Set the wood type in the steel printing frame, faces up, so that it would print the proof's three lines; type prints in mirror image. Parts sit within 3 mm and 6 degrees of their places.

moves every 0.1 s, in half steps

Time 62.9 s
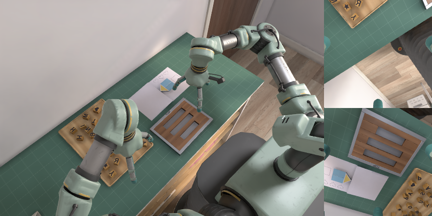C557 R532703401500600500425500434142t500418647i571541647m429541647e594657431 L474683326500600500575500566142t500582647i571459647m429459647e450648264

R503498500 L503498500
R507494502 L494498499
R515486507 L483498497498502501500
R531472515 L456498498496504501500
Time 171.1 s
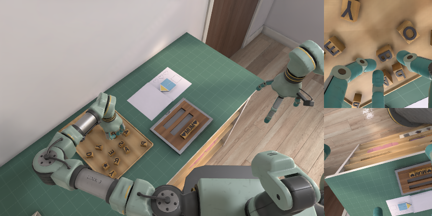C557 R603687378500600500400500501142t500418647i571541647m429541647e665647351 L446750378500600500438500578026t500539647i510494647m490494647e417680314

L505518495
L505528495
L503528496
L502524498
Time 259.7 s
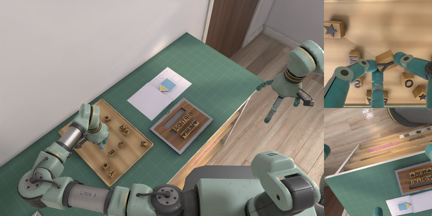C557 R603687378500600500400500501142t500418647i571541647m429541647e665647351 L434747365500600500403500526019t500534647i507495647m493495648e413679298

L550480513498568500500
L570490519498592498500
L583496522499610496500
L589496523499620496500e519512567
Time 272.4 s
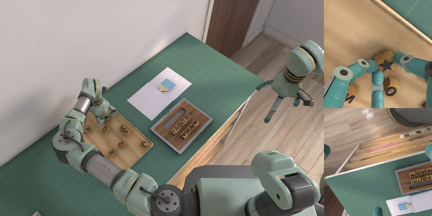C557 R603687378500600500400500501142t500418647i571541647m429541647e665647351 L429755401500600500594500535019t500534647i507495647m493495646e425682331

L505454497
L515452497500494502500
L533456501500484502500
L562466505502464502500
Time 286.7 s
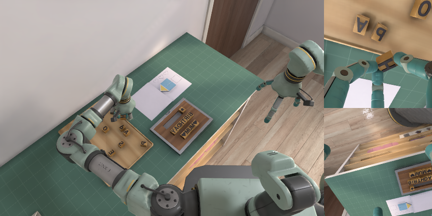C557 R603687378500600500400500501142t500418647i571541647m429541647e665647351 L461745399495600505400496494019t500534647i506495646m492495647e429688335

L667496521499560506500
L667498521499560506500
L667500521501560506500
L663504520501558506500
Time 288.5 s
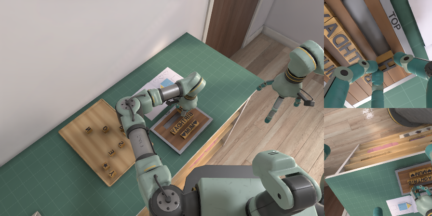C557 R603687378500600500400500501142t500418647i571541647m429541647e665647351 L525749409491599508427488567019t500534647i506495646m492495647e470689368

L489508496
L491514496498504498500
L496520497498502500500
L498520498
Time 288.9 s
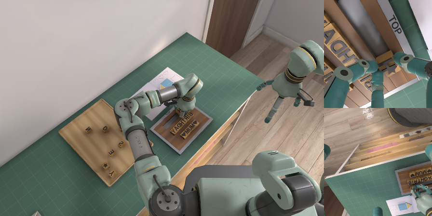C557 R603687378500600500400500501142t500418647i571541647m429541647e665647351 L524752408492599507428490569019t500534647i506495646m492495647e469690367

L500514498
L503508496
L501502496497500495500
L498498500488500487500
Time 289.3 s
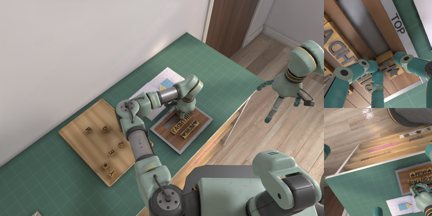C557 R603687378500600500400500501142t500418647i571541647m429541647e665647351 L524754408493600506428491569019t500535647i506495646m492495647e469692367

L493498503485500483500
L495504503487500485500
L498508502
L502506502
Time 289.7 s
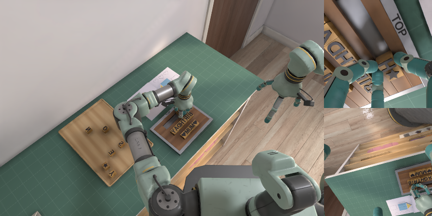C557 R603687378500600500400500501142t500418647i571541647m429541647e665647351 L524755409501600499428502569019t500535647i506495646m492495647e468694366

hold
hold
L503498496
hold
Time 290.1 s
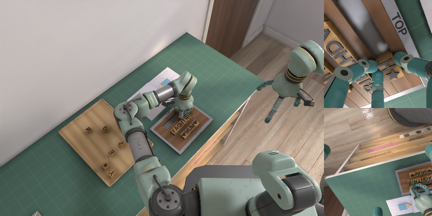C557 R603687378500600500400500501142t500418647i571541647m429541647e665647351 L524756409501600499428502569019t500535647i506495646m492495647e468694366

hold
L500498498
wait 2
Lt500507500i503498500m497499500
Lm496499500
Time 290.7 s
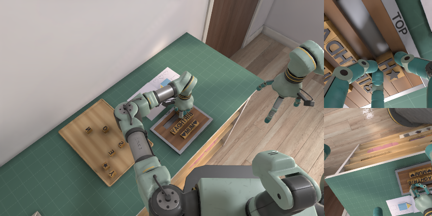C557 R603687378500600500400500501142t500418647i571541647m429541647e665647351 L524756409501600499428502569021t500537647i507495646m492495647e468694366

Lt500507500
Lt500505500i503498500m497499500
Lt500501500i502500500m499500500
Lt500498500i501500500m501500500
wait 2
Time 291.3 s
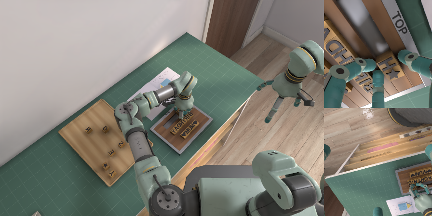C557 R603687378500600500400500501142t500418647i571541647m429541647e665647351 L525756409501600499428502569027t500541647i510493646m489494647e468694366

Lt500499500
Lt500499500i500501501
hold
Li500501500
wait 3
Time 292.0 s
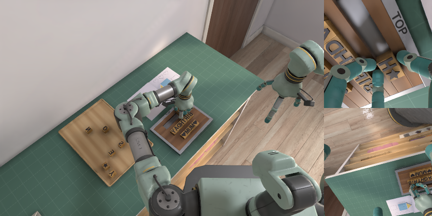C557 R603687378500600500400500501142t500418647i571541647m429541647e665647351 L524756409501600499428502569026t500540647i510494647m490494647e468694366

L498498498
L496498497
hold
hold
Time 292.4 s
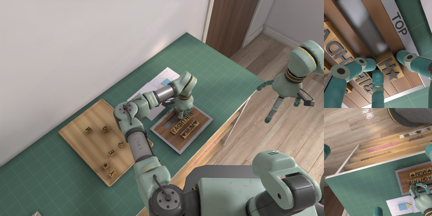C557 R603687378500600500400500501142t500418647i571541647m429541647e665647351 L524756409501600499428502569026t500540647i510494647m490494647e468694366

L498498498
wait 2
L498488498
L498478498i499500500
L498464498
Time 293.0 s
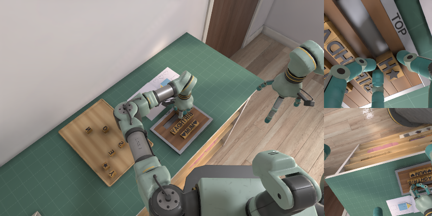C557 R603687378500600500400500501142t500418647i571541647m429541647e665647351 L524755409501600499428502569026t500540647i510494647m490494647e468693366

L498458498500502500500
L487456493500508500500
L470460486500520500500i501500500
L438470473500540500500
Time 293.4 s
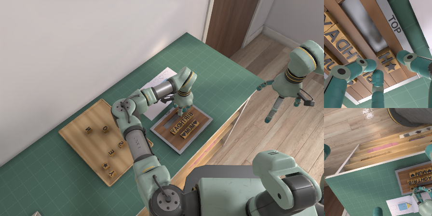C557 R603687378500600500400500501142t500418647i571541647m429541647e665647351 L522748408501600499431501572026t500540647i510494647m490494647e466689366

L410482461500560500500
L376492449500580500500
L353496441500596500500
L338498433500606500500
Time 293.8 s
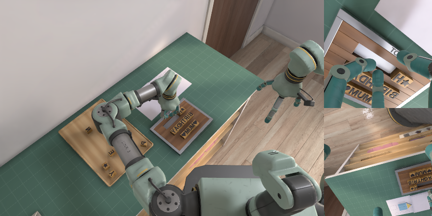C557 R603687378500600500400500501142t500418647i571541647m429541647e665647351 L504746401500600499467501594026t500540647i510494647m490494647e449684356

L334500433502610500500
L338504433502610500500
L344508435502606500500
L359510440500596500500
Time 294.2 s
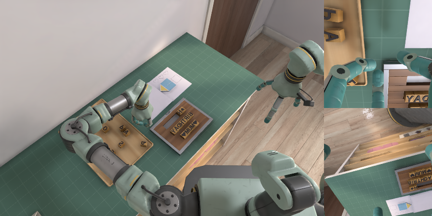C557 R603687378500600500400500501142t500418647i571541647m429541647e665647351 L475747389500600500531500595026t500540647i511494647m490494647e429679337

L378510448500584500500
L406510460500566500500
L432510472502548502500
L459506483502530502500
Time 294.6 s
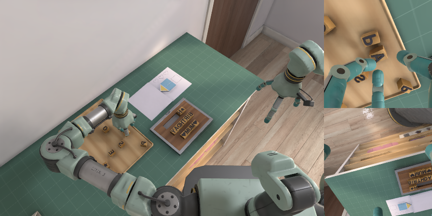C557 R603687378500600500400500501142t500418647i571541647m429541647e665647351 L457749382501600500568499573026t500540647i511494647m490494647e420678322

L477504491
L493500494500506500500
hold
hold
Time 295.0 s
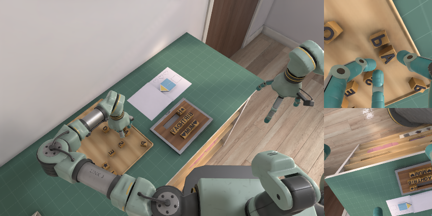C557 R603687378500600500400500501142t500418647i571541647m429541647e665647351 L454750381500600500573500568026t500540647i511494647m490494647e419678320

hold
hold
hold
L504496499
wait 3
L505500497500496500500
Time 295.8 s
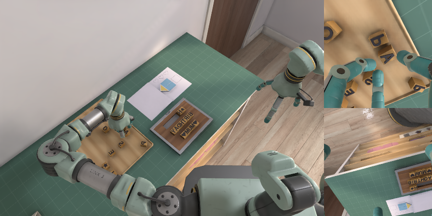C557 R603687378500600500400500501142t500418647i571541647m429541647e665647351 L454750381500600500573500568026t500540647i511494647m490494647e419678320

L508504493500494500500
L509512494
L505516495
L502520498
